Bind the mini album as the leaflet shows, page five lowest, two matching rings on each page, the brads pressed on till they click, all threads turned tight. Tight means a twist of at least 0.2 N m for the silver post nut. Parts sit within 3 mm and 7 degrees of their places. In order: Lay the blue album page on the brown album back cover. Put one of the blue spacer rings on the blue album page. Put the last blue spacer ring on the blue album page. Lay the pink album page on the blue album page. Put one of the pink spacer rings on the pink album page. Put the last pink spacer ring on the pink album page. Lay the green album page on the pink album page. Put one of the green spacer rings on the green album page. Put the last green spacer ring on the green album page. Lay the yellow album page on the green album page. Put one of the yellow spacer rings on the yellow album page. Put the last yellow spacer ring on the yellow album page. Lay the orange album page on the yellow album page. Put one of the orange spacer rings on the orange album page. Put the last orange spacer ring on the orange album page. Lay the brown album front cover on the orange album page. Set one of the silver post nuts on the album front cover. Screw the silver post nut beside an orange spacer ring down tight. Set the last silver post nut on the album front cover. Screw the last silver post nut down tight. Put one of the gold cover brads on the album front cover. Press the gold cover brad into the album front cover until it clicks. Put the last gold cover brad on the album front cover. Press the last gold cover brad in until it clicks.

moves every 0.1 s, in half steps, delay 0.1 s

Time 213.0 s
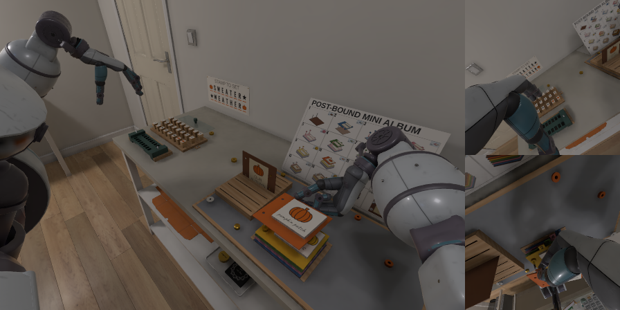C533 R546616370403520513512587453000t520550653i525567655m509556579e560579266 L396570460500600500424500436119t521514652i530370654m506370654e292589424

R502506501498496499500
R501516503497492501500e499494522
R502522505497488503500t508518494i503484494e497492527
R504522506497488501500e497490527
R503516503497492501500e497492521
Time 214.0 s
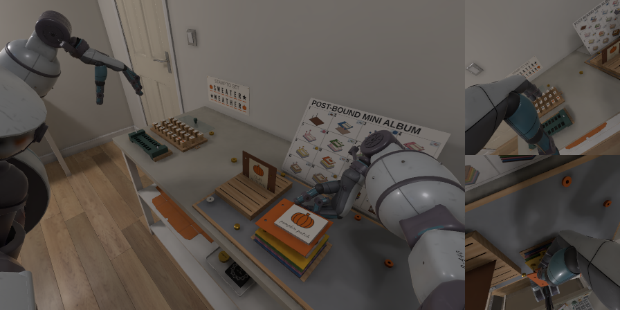C533 R546621370402519504515587453000t521551653i526568655m509556579e559577272 L396570460500600500424500436119t521514652i530370654m506370654e292589424

R501498503493500501500
R500498500
hold
Rt508517493i502483493
hold
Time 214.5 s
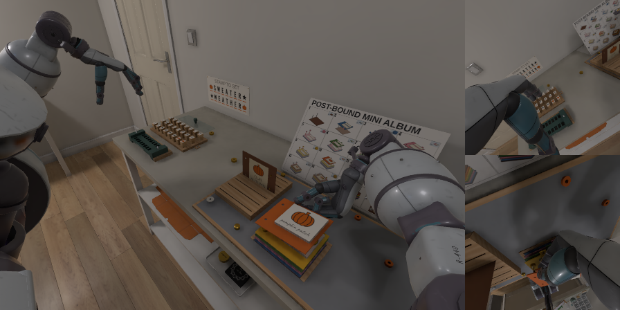C533 R546621370402519504515585450000t521551653i526568655m509556579e559577273 L396570460500600500424500436119t521514652i530370654m506370654e292589424

hold
R499502502
R499504502
R500508500
R500508500
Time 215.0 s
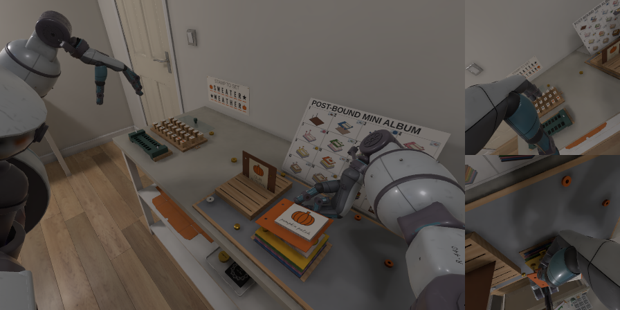C533 R546621370402519504515585450000t521550653i525567655m509556579e559577273 L396570460500600500424500436119t521514652i530370654m506370654e292589424

R498508499
R498504499
R500504500
R504502502t510518494i503484494
R502506501
